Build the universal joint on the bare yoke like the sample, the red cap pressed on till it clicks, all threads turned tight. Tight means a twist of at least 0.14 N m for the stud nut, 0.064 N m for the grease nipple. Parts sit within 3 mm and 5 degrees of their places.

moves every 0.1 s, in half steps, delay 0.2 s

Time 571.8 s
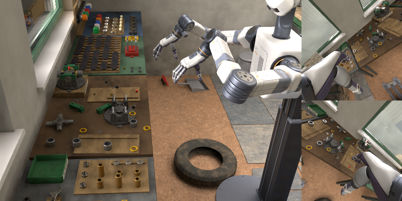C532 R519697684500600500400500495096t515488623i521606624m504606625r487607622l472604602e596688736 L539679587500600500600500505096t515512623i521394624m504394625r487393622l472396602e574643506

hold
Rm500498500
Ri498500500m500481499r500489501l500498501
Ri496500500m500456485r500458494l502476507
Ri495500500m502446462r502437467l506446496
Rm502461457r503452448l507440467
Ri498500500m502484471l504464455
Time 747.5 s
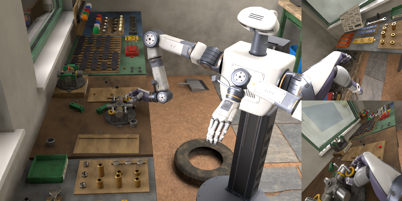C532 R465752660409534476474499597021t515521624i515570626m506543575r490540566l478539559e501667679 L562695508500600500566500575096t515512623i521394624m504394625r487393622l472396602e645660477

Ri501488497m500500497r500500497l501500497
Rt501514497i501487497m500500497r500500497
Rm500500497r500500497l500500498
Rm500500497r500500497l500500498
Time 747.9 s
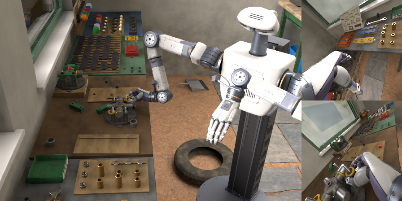C532 R465752660409534476474499597019t515522624i516569625m506543571r490540563l479539557e501667679 L562695508500600500566500575096t515512623i521394624m504394625r487393622l472396602e645660477

hold
Rm500500497r500500497l500501498
R500498500
R500496500m500500497r499501498l500501498e500494500
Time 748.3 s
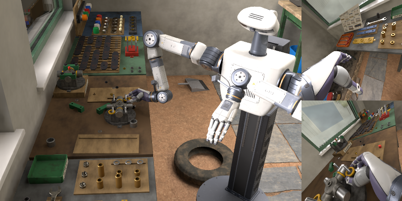C532 R465752660409534476474499597019t515522624i515569625m506543567r491540560l479539554e501667679 L562695508500600500566500575096t515512623i521394624m504394625r487393622l472396602e645660477

R498488500e502484502
R496478502e502474498
R496466500500500498500m500501499r500501499l500501499e499456486
R496454498500500496500
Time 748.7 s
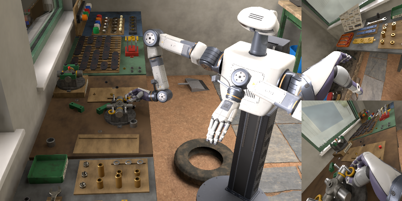C532 R465750660409534476474500597019t515522624i515569625m506543564r490541557l478541552e501666679 L562695508500600500566500575096t515512623i521394624m504394625r487393622l472396602e645660477

R490446495501500490500
R483444491504500480500m500501499r500502499
R473446488504502468500
R467446485505502460500e539360413
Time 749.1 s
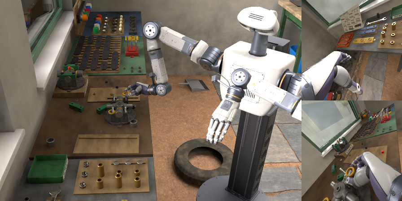C532 R463740659411540475474501596020t515522624i515569625m506544563r490541557l478542551e501652673 L562695508500600500566500575096t515512623i521394624m504394625r487393622l472396602e644660477

R463450483505502456500e545364383
R461458481506500454500e547388357
R456468477504500452500e544420349
R450480474504502452500
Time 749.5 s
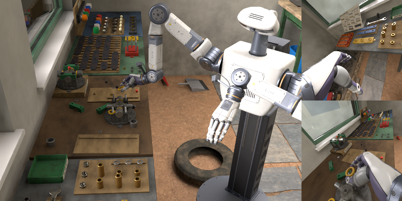C532 R456731657426564478475504597020t515522624i515569625m506545563r490543556l478542551e507625654 L562695508500600500566500575096t515512623i521394624m504394625r487393622l472396602e644660477

R448490474502502454500
R450498474499500458500
R450502472499500462500
R454514472499500460500e485632330
